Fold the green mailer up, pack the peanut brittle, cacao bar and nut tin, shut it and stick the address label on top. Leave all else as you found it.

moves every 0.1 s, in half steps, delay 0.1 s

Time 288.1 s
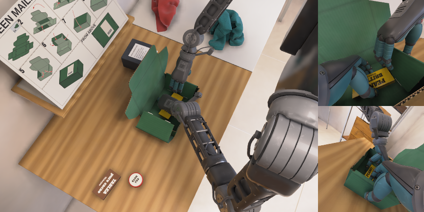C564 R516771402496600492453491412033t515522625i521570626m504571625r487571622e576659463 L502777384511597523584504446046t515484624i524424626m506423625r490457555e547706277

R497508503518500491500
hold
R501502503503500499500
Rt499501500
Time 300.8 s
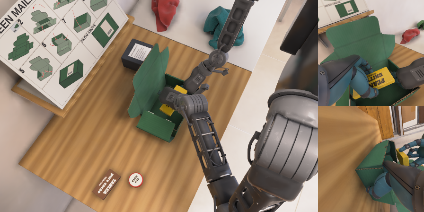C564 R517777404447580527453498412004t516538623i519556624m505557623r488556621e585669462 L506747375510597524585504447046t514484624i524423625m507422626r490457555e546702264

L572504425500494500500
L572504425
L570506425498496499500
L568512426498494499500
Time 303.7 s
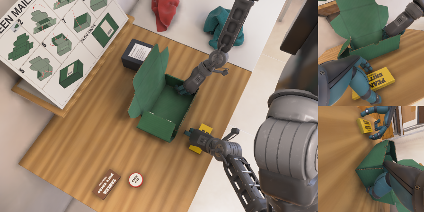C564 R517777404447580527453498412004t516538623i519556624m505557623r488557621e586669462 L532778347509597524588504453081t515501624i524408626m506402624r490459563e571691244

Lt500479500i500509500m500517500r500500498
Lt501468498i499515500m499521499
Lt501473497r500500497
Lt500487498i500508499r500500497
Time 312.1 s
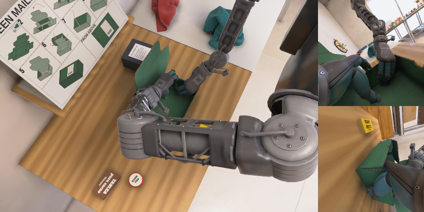C564 R517777404445579528453499412006t516537623i520557624m505558624r488556622e586670462 L502763399517594531454535419076t515498624i524409625m506405625r490460566e483658309

Rt500510497r500498499 Lm499520500
Lm499521500
hold
Lm499522500
R501506498499500496500 L499518489m498523499
R498506499499502491500 L499514489
R496504499499502489500 L498510489m499522499
R497502501500504487500 L497508490
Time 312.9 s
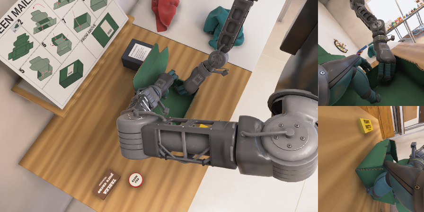C564 R516777404448581528452500412006t516537623i520557624m505558624r487557622e584669462 L502762399516594531454535418074t515498624i524409625m506410625r490460566e482657309

R497502503499504485500r500498499 L499498496i500504501m501491501
R495502502499504483500e472482495 L501494496i500504501m501483501
R497502503501504485500 L501492498i500504501m501483501
R497502503499504489500r501498499e484490497 L500492500
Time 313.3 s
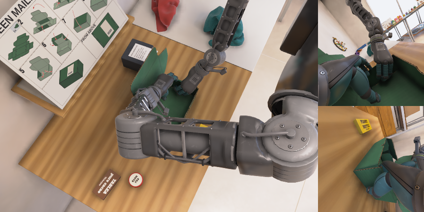C564 R516777404456585529451504413006t515538623i521558624m505559624r487558622e578665461 L501762397515595528454532417069t515498625i524406625m506422625r490460566e482655309

R499502502500502494500m500498500 L500494500i500500501m500496500
Li500499500
Ri500495499r500499500
hold
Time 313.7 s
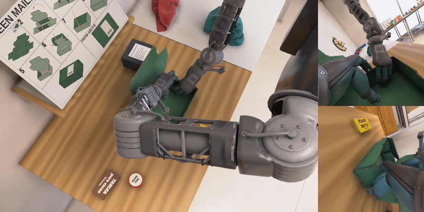C564 R516777404462588530450507414006t515538623i521558624m505559624r488558621e576663461 L501761397515595527454531417074t515498625i524409626m506408626r490460566e481654309

hold
L500500500i500499500
hold
Rt501510497m500497499r500498499 L499500502
hold
R502504501
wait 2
L501502503
L504502506
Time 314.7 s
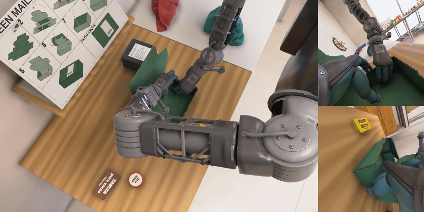C564 R516777404462588530450507414005t516538624i521558625m505558624r487558621e576663461 L501761397515595527454531417075t515498624i524408626m506408625r490460566e481654309

L504504508
L502506505
L503508503
L502508501
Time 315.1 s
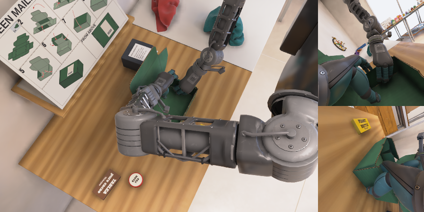C564 R516777404462588530450507414005t516538624i521558625m505558624r487558621e576663461 L502762399515595527454531417075t515498624i524408626m506408625r490460566e482655310

Rt502511496r500499500
L501506498
hold
hold
R501502498t501505498i500497499m500498499e506506500 Li500500499m500501500
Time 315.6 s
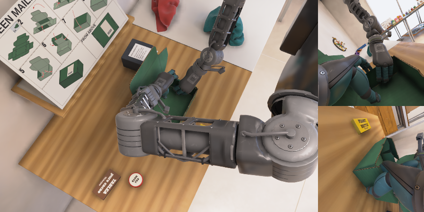C564 R516777404462588530450507414005t516538623i521558625m505558624r487558622e576663461 L502762399515595528454532417075t515498624i524408626m506407625r490460566e482656310

Rt500500501i500499500m500499500r500500499e508508501
R501502498t500498500i500502500m500502500r500502500
R501500498e508506501 Li500501500
Re508506501 Lm500502501
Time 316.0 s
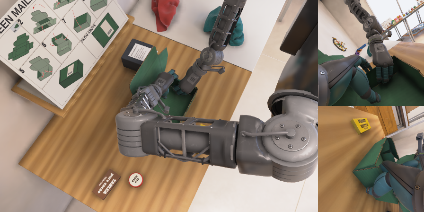C564 R516777404462588530450507414007t516536624i521557625m505558624r487558621e577664461 L502762399515595528454532417075t515498624i524408625m506408625r490460566e482656310

Li500500501
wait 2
Rt500502499
hold
Rt499499501i500503501m499497501r500495500
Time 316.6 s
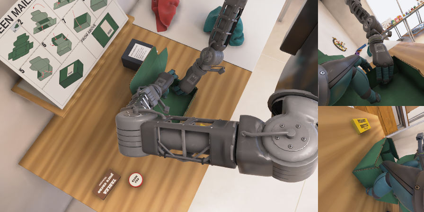C564 R516777404462588530450507414011t516535624i521560625m505560624r487560621e578664461 L502762399515595528454532417075t515498624i524408626m506407625r490460566e482656310

Rt499498501 Lm500503501
R502502501t499498501m500499501r500495500 L503502499
Rt501511497i500495499m500499499r501497499
R503502503t502523491i500488496m501496497
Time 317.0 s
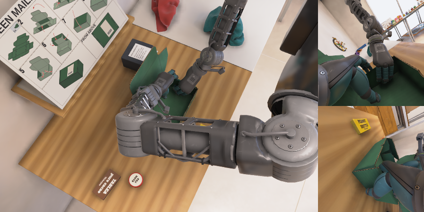C564 R516777404462588530450507414012t515533624i520561625m504559626r487557622e578664461 L502762399515595528454532417075t515498624i524408626m506408626r490460566e482655310

Rt504533484i499481492m500491495r501494498
Rt504529486i499484493 Lm500502500
Rr500494497 L501504498
Rr501493497
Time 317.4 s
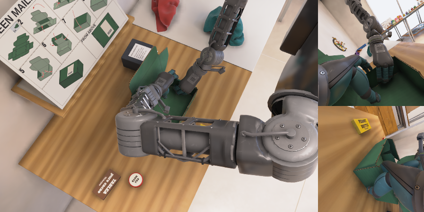C564 R516777404462588530450508414004t515539623i519557624m504557624r487557622e578664461 L502762399515595528454532417075t515498624i524408626m506408626r490460566e482655310

Rm501492497
Rr501494498
Lm500503500
hold
Rt503525489i501486495m501493497
Rt502521491i501489496m500494497r501495498
Rt502518493i501490497m500495498
Rt501516494i500492497m500496498r501496498 Lm500503499
Rt501514494
Rt501513495i499493498m500497499r500497499
Ri499494498
Rt501512496
L501506498
Rt501511497i500494498 L499510497i500501499
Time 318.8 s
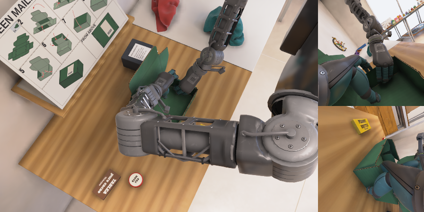C564 R516777404462588530450507414005t515538623i520558625m504558625r487557622e578664461 L502762399515595528454531417075t515498624i524408626m506408625r490460566e482655310

Rm501497499 L499514497m500504501
L499516497m499504501
L499518496
Rt500511496 L500520494m499505502
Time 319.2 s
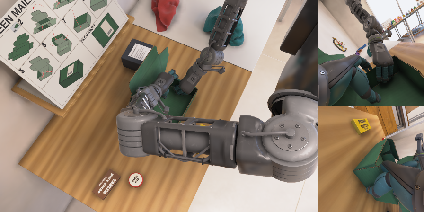C564 R516777404462588530450507414005t515538624i521558625m504558625r487557622e578664461 L502762399516594529454533417076t515498624i524408625m507407624r490460566e482656310

Li499502501m499506502
hold
Li499504501m499509502
L501516496m499510501
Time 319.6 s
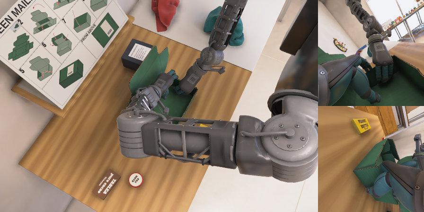C564 R516777404462588530450507414005t515538624i521557625m505558625r487557622e578664461 L502763399516594530454534418078t515498624i524406625m507404625r490460566e483657310

hold
Li500504501m499511501
Rt500509497i500495499m500498499 Li500504501
Rt500507498i500497499m500499499 Lm499511501
Rt500505498i500498499 Li499504501m499511501
Rt500504498r500497499 Lm499512501
Rt500503499i500499500m500499500r500498499
Rt500503499i500499500 Lm499512500
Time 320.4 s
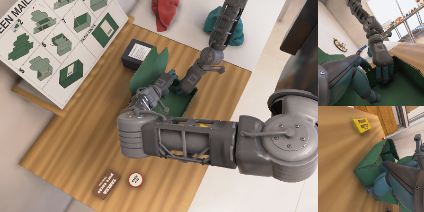C564 R516777404462588530450507414006t515537623i521558625m504558625r487557622e578664461 L502763399517594530454534418076t515498624i524408626m506406626r490460566e483657310

Rt500502500 Lm499512500
Li500503500m499512500
Lm499512500
Rm499500500
Lm499513500
Rt500501500i500500499r500499499
Ri500499500m501500500r500499500
R500502500t500499500i500501500m501501500r500501500
Rt500498500i500502500m501502500r500502500 Li500502500m499513499
R499502497t500498500
hold
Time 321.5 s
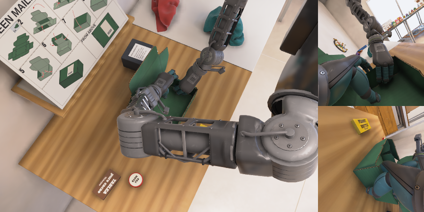C564 R516777404462588530450508414009t515535624i521559625m505560625r487558622e578664461 L502762399517594530454534418075t515498624i524409626m506407625r490460566e483657310

hold
R501500498i500502501 Li499501500
hold
hold
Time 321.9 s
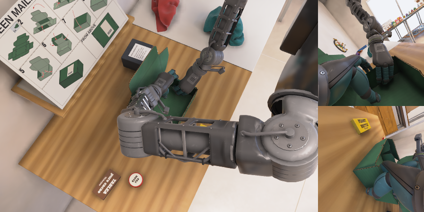C564 R516777404462588530450508414011t515534624i521560624m505561625r487559622e578664461 L502763399517594530454534418074t515498624i524409625m506408625r490460566e483657310

Li500501500m499513500
Rt500494500i500507501m500506500r500508500 Li500500501
Rt500493500i500509501
R501498498i501510501 L498518493
R506490496500502500500i501509501 Li500501500
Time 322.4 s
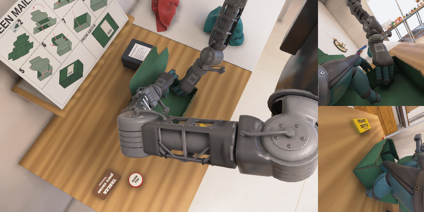C564 R516777404462588530450508414019t515530624i520564625m505565625r487565622e578664461 L502763399517594530454534418075t515498624i523408626m506408625r490460566e483657310

R511478493m499501500 Lm499513501
R518466489499502502500t500499500i500498500r501500500
R522458486499500504500i500496499
R529450484496498507500i500495499m500498499e538488526 Li500502500
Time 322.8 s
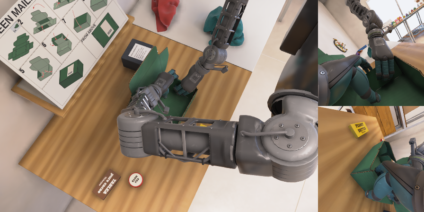C564 R518771403462587530448507415027t515527624i521571626m504568626r487567622e579662463 L502762400517594530454534418075t515498624i524408625m506408625r490460566e483657310

R534444482495496509500e554494529
R544448475496494511500i500497500m500499500e555498525
R550456464495494513500e549504517
R559478450495494513500e545520505 L499518491
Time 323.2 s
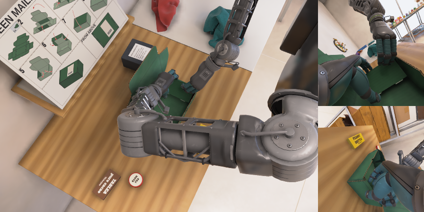C564 R526760398455585526451501413025t515527624i521567625m504566625r488567622e589660469 L502763400516594530454534418075t515498624i524408625m506409625r490460566e483657310

R566500444498496512500e541538493 Lm500512500
R561520445499496510500i500501500e533546484
R547532455497496509500e524546481 Lm500511500
R523544476
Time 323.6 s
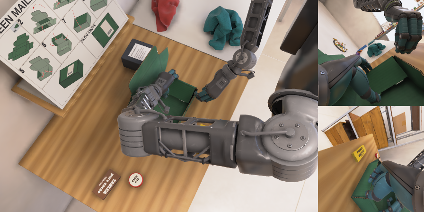C564 R538760387447582523454495411025t515527624i521566625m504566625r488567622e597666468 L502763400516594530454534418075t515498624i524408625m506409625r490460566e483657310

R503548492
R487534502 Li500503500
R484516505
R485506506 Lm500511500
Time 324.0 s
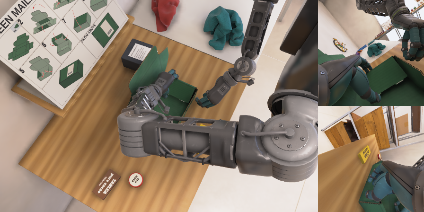C564 R538768386445581523454494411025t515527624i521567625m504566625r488567622e598673464 L502763400516594530454534418075t515498624i524408625m506409625r490460566e483657310

R488502504
R489500502 Lm500510501
R490500505 Li500503501
R493500502r499501500
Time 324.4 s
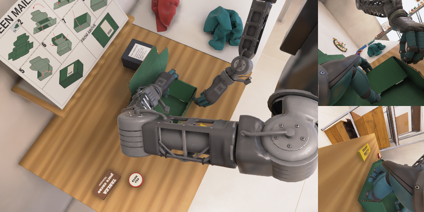C564 R536769387446581522455494411025t515527624i521567625m504566625r488567622e597673464 L502763400516594530454534418075t515498624i524408625m506409625r490460566e483657310

R496500501
Lm499510500
hold
hold
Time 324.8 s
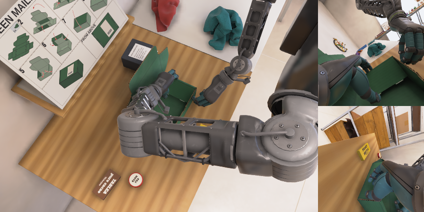C564 R535769388446581522455494411025t515527624i521567625m504566625r488567621e597672464 L502763400516594530454534418075t515498624i524407625m506408625r490460566e483657310

R512500502 Li500504501
R523500506497498501500
R528502516490494503500e537490515
R524504527484488505500e551488517 Li499505500
R522506535482486504500e556488517
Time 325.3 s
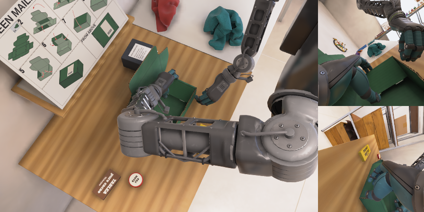C564 R538768389444581519456491410025t515527624i521567625m504566625r487568622e602671466 L502763400516594530454534418075t515498624i524407626m506408625r490460566e483657310

R521508537482486504500e539484515
R518506534481488506500e510480514 Li500505500m500509501
R514506534481486506500e485476512
R504506531480486504500
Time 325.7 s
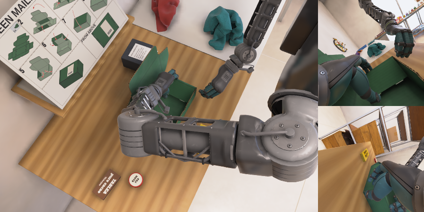C564 R543769397439579503466477409025t515527624i521567625m504566625r487568622e609668469 L502763400516594530454534418075t515498624i523408625m506409625r490460566e483657310

R493504527480486504500e459484503
R480504521479486506500e461496497
R473506518480486504500e465506490 Lm500508501
R465506516480488504500e456508485
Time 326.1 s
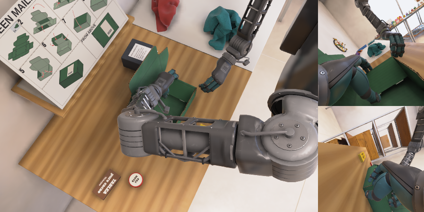C564 R541770403436576485476463410025t515527624i521567625m504566625r487568622e602665470 L502763400516594530454534418075t515498624i524408625m506409625r490460566e483657310

R464504513480490504500e454512480 Li499505501
R474502502487492502500
R484502492
R492502491 Lm499508500
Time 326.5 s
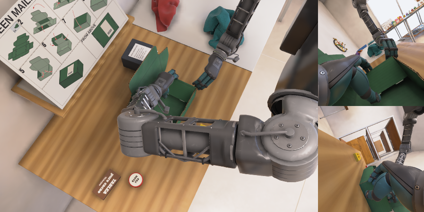C564 R535771405436571470485450415025t515527624i521567625m504566625r487568622e594667467 L502763400516594530454534418075t515498624i524408625m507408625r490460566e483657310

Rm500502500
hold
Rm500503501
Rm500504501 Lt500496500i500503501m500505501
L498508493493502502500t500488500i500501500m500502501
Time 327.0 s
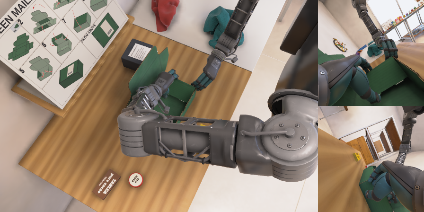C564 R534771404436571470485450415024t515527624i521567625m504565625r487568622e593667466 L502763400516594530454534418075t515498624i523408625m506409625r490460566e483657310

Rm500504501 L501498496493504502500i500501500m500501501
L509492499492502504500t500499500i500501500m500502500
L516488503t500499500i500503501m500505500r500500499e494486498
Rm500499500 L522490510492500504500r500500498e497488508
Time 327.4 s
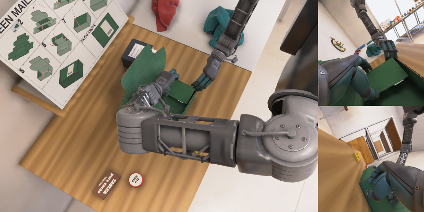C564 R534771404436571470485450415026t515527624i521567625m504568625r487568622e593667466 L503761399515595527452531418066t515489625i524408625m506409625r490460566e482655312

L526496515492500506500t501494500i500506500m500506500e502488520
Rm500499500 L528508516489500507500t501492500m500505500r500500498e506492532
L526522511485500507500r500500498e510500533
L521534505482500509500t502490499i500503499m500506499
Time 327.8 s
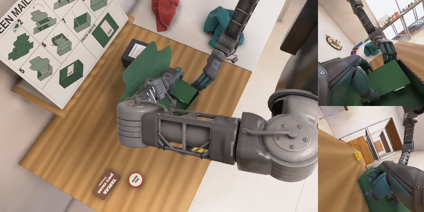C564 R534771404436571470485450415025t515527624i521567625m504567625r487568622e593667466 L507761402512597521452524416062t514490625i523414626m506413625r490460564e482653315

L518544502482500509500t503488499i500503500r500499498
L509542503485500507500t502488499i500506500m500508499
L506542502487500506500t502488499i500507500m500508500
L506548500492500506500t500492500i500504500m500506500
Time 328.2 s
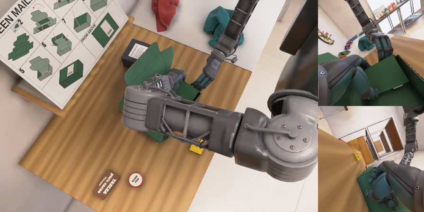C564 R533771404436571470485450415025t515527624i521567625m504566625r487568622e593667466 L510768402505600508450509414051t516484624i524418626m507417625r490459561e486652324

L509552499495500502500t499495500i500501500m500504500
L510550495
L506502500500500500500r500499503
Rm500503501
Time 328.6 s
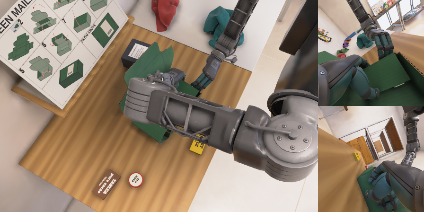C564 R533771404436571470485450415025t515527624i521567625m504565625r487568622e593667466 L509769403501600505451505413052t518485623i524419626m507417625r490460559e488651328

hold
R499498502m500501500
hold
R505496504t500498500i500501500m500503500r500501500 Lr500500501
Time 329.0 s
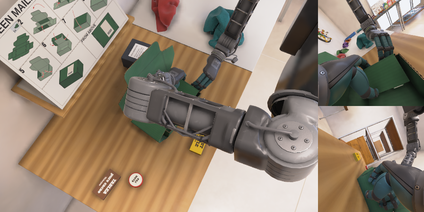C564 R534771404436571470485450415025t515527624i521567625m504567625r487568622e593667466 L510768403501600505450505413051t515485624i524419626m507418625r490459561e487650329

R518480517
R528464529499502497500m500502500
R520458534492512493500m500499500 Lt500495500
R505460529483520488500m500499500
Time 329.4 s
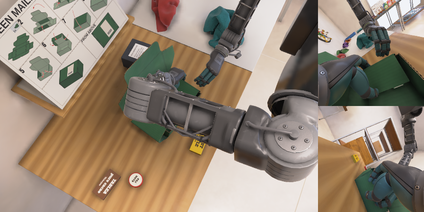C564 R537766408437572471483450415029t515525624i521568625m504569625r487568622e596663470 L510768403501600505450505413051t515485624i524419626m507417625r490459562e487650328

R495468521479524487500
R488474517479526487500
R485478514480526485500
R483480513480526485500
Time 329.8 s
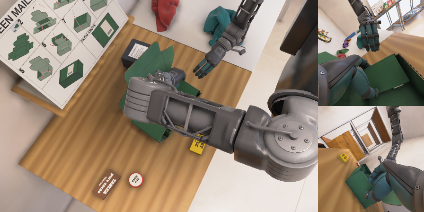C564 R536759413438573471463441428028t515525624i521568625m504568625r487569622e602658473 L510768403501600505450505413051t515485624i524419626m507417625r490459562e487650328

R483480513479526487500 L503506499501502503500
R483480513479526487500 L503506499504504506500
R483480513480526485500 L505506498506504508500
R483480513480526485500 L505506498506504508500
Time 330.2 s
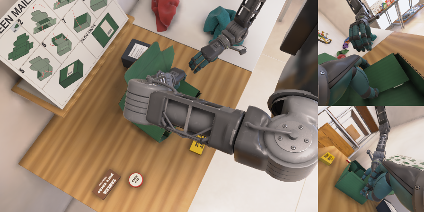C564 R532755415441575471444436447028t515525624i521568625m504568625r487569622e606657474 L510768403498600507449505414051t516485624i524419626m507417625r490459562e487650327

R483480511480526485500 L505506498508504509500
R485480514482526485500 L505504498508504509500
R485480514481526487500 L503504497508504509500
R483478513479526487500 L503504499508504509500r500500499
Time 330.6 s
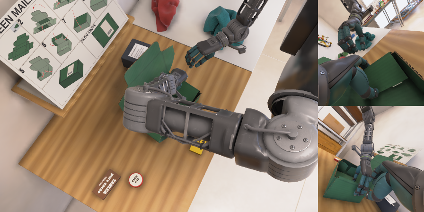C564 R528750418444578471429437469028t515525624i521568625m504568625r487569622e610656475 L510768403491599511446505416051t515485624i524419626m507418625r490459562e486652324

R483480513480526485500 L503504497506504508500
R483480513480526485500 L503504499506504508500
R483480513480526485500 L503504499508504509500
R483480511482526485500 L503504499508504507500
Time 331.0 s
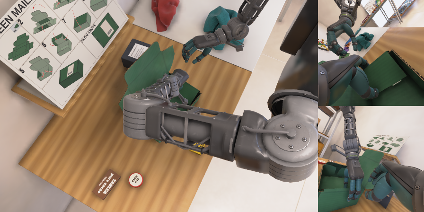C564 R525746421447579469418443493028t515525624i521568625m504568625r487569622e613654476 L511768403485598515444504417051t515485624i524419626m507418625r490459561e485655320

R483480513481526487500
R482480515479526487500
R482478515480526485500 L500502500502500501500
R482478515482526485500
